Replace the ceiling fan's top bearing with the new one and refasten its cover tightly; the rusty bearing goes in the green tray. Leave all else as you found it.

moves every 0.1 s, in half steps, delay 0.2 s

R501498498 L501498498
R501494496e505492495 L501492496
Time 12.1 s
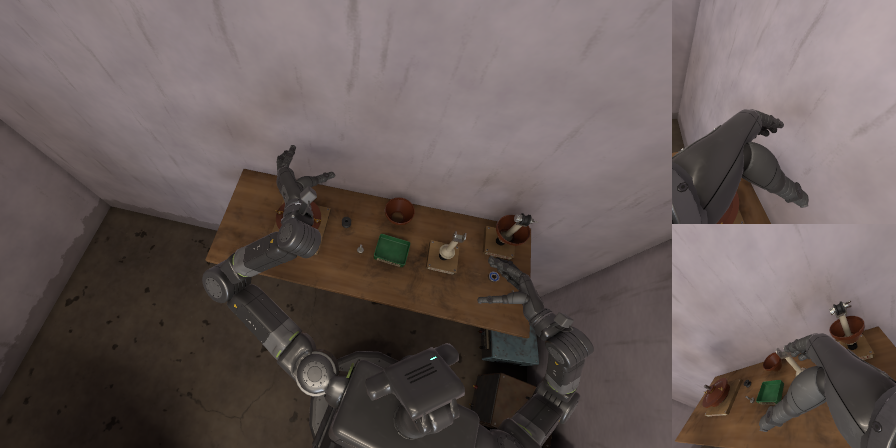C565 R595726310415537538542503591096t515488623i521606624m504606625r487607622l472604602e649777238 L481682371550534580582510444096t515512623i521394624m504394625r487393622l472396602e425725310

R499482496e514472480 L501482494e508494506
R499468494502500500500e519452469 L498466492502500500500e510486508
R501454494e518436463 L498454492e514476509
R501446494e514428466 L498444492e517466510
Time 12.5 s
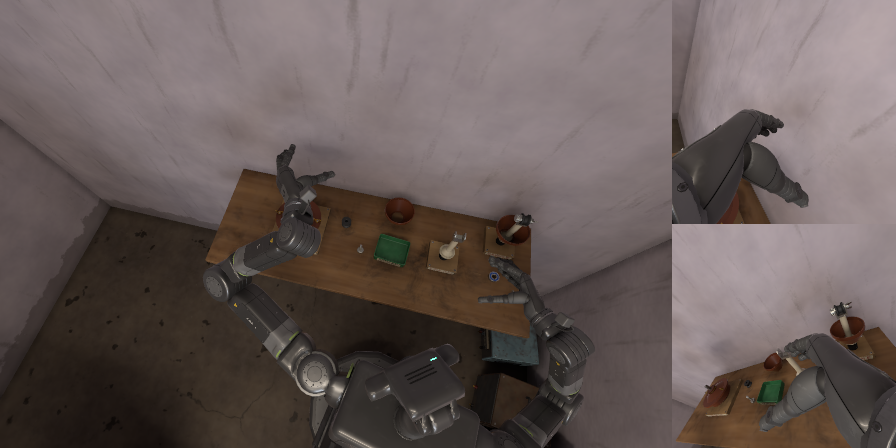C565 R595724309415537538542503591096t515488623i521606624m504606625r487607622l472604602e650775237 L481680371550534580582510444096t515512623i521394624m504394625r487393622l472396602e426725311

R501436496e514418472 L501436494e524460515
R500442498e509426475 L501440498e521460509
R501448498e505434476 L502448500e514460505
R502454500e501442479 L502452500e510462500
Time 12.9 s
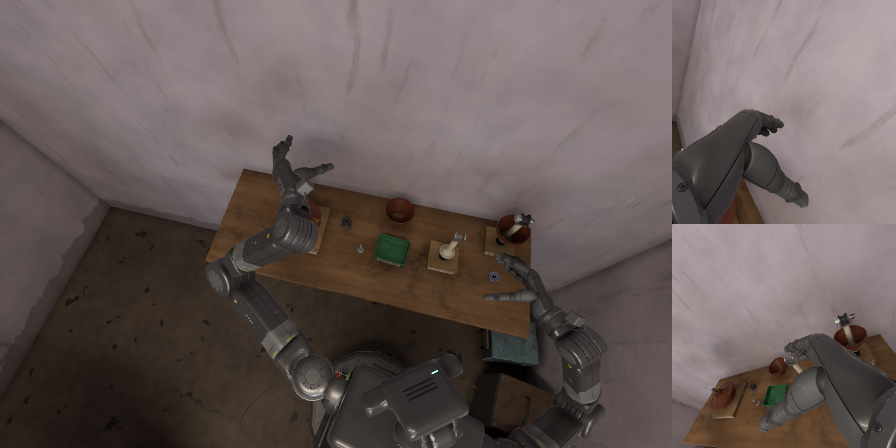C565 R595713309415537538542502591096t515488623i521606624m504606625r487607622l472604602e653762232 L481669370550533580582510444096t515512623i521394624m504394625r487393622l472396602e429719313

R501452498e502442481 L501452498e511462502
R502454500e500444482 L501452498e511464502
R501454498e500444482 L502454500e511464502
R500454500e500442484 L502452500e513462501
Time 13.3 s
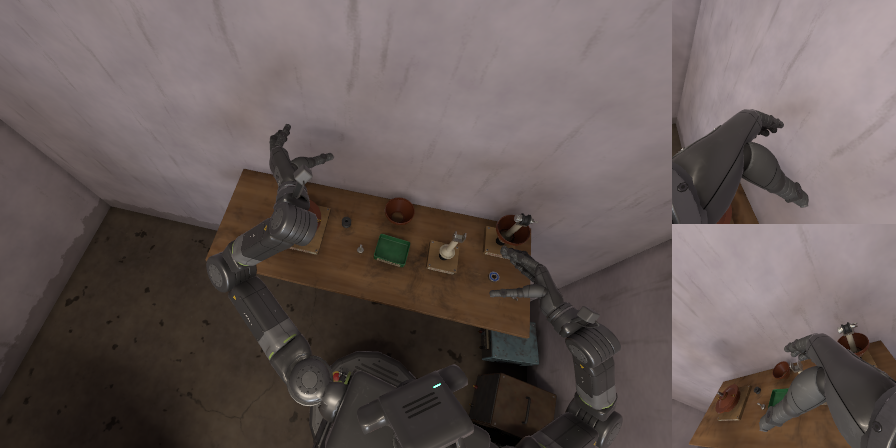C565 R595704309415537538542502591096t515488623i521606624m504606625r487607622l472604602e654749228 L481660370550533580582511444096t515512623i521394624m504394625r487393622l472396602e432711314

R502452500e501442485 L502452500e513462503
R502454500e501444485 L502454500e513464503
R502454500e501444485 L502454500e515464505
R501452498e503440487 L502450500e518464508
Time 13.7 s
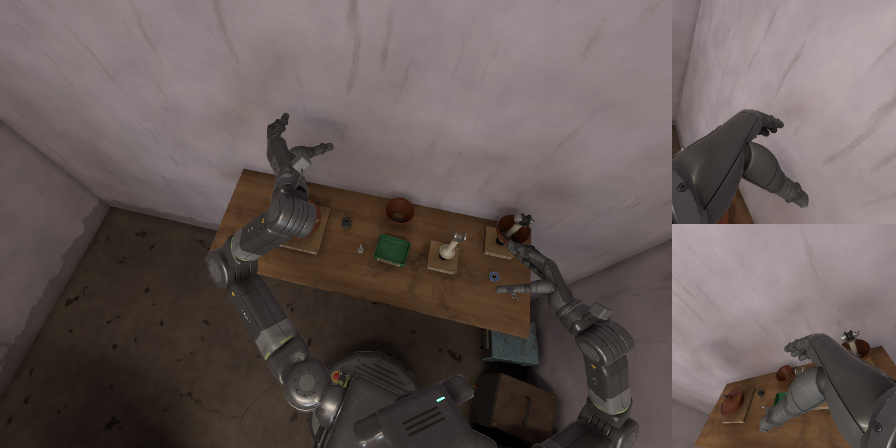C565 R595695309415537538542502591096t515488623i521606624m504606625r487607622l472604602e654738225 L481651371550533580582511444096t515512623i521394624m504394625r487393622l472396602e434704314

R502454500e503444487 L502454500e518466506
R502456500e503444487 L502456501e523468509
R502458500e503444487 L502458500e525472509
R502466500e504450483 L502464500e525478510
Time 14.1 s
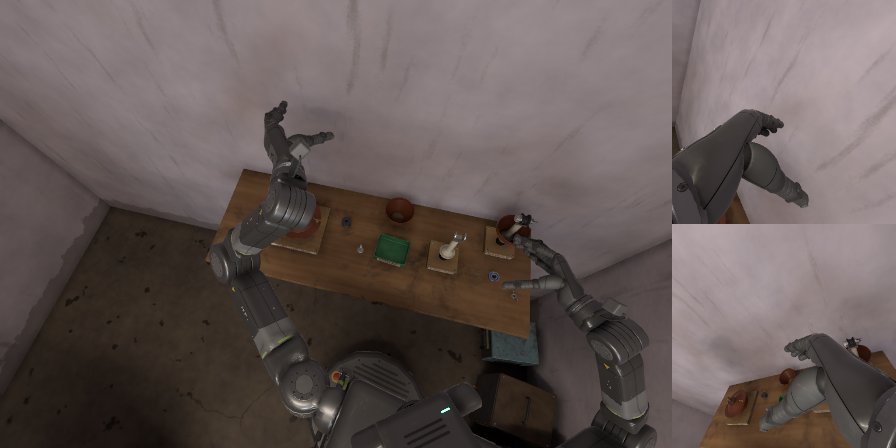C565 R595688309415537538542502591096t515488623i521606624m504606625r487607622l472604602e654728222 L481644371550533580582510444096t515512623i521394624m504394625r487393622l472396602e437698315

R502478500e505462485 L502478500e527492510
Re504478489 Le525502509
hold
hold
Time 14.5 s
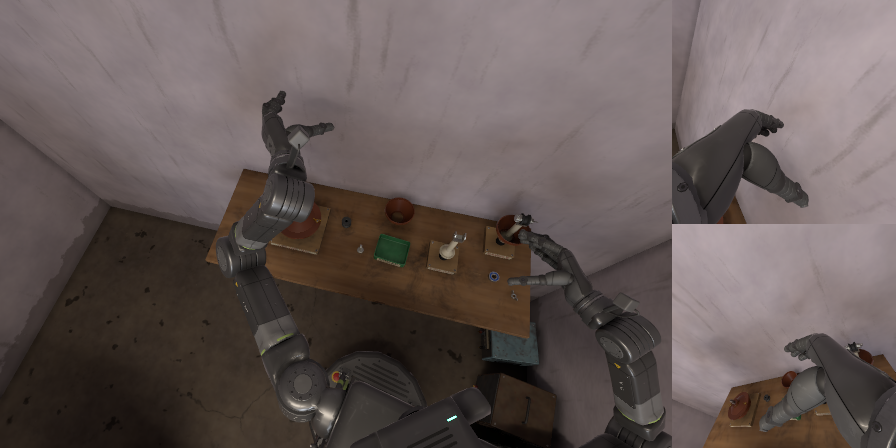C565 R595681310415537538542502591096t515488623i521606624m504606625r487607622l472604602e655718219 L481637371550533580582510444096t515512623i521394624m504394625r487393622l472396602e441694317

R499496496500500500500 L499496496500500500500
R499496496
hold
B500504503
B501512509
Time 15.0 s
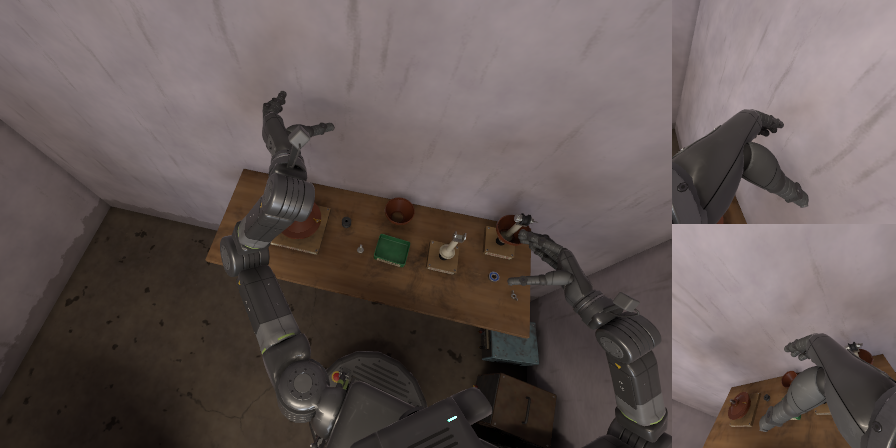C565 R595682309415537538542503591096t515488623i521606624m504606625r487607622l472604602e655717218 L481638371550534580582511444096t515512623i521394624m504394625r487393622l472396602e443695317

B503523517
B504534524
B504543531
B504551536
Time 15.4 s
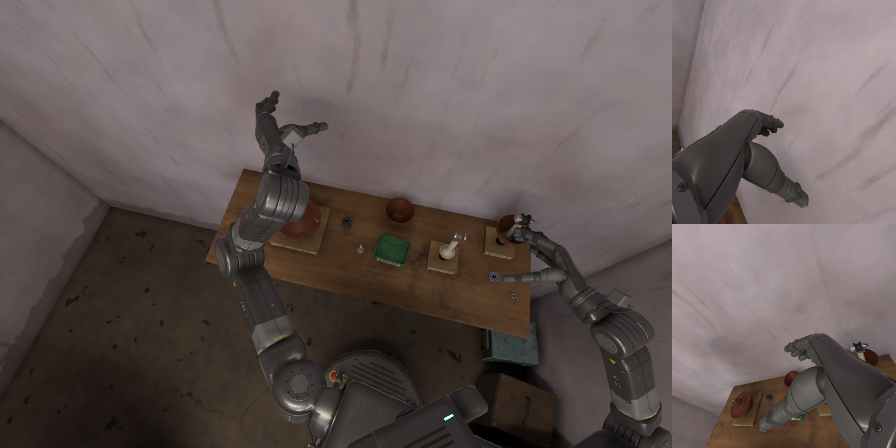C565 R591682312414537536540502592096t515488623i521606624m504606625r487607622l472604602e652717224 L476637371548534581583511446096t515512623i521394624m504394625r487393622l472396602e437695318

B504556540
B505560543
B505562546
B505562546
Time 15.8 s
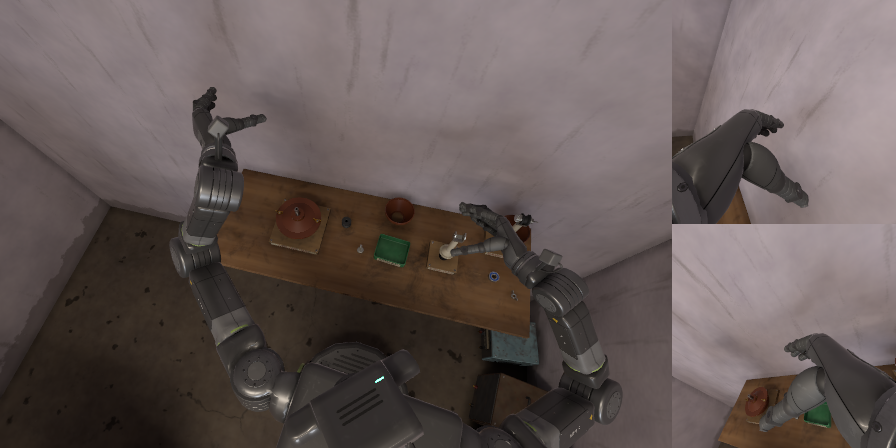C565 R562682328411537527530503595096t515488623i521606624m504606625r487607622l472604602e633717245 L441638376540534585588510454096t515512623i521394624m504394625r487393622l472396602e410695317

B504561545
B504556540
B504551536
B504545532
